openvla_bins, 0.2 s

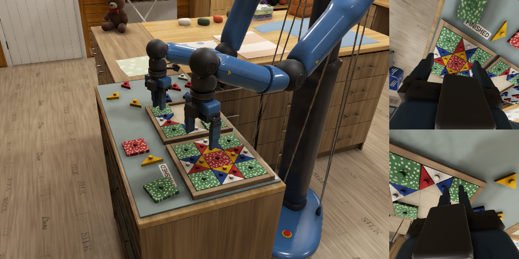R -138 -97 1375, -1 85 53, -80 -33 50, 23. L 20 19 1010, -2 84 54, -63 -43 65, 94. Base. Camera 1610, 2 -84 -54

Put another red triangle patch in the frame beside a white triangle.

103 106 161 127 129 128 63 128 128 128 128 128 128 255 128 128 128
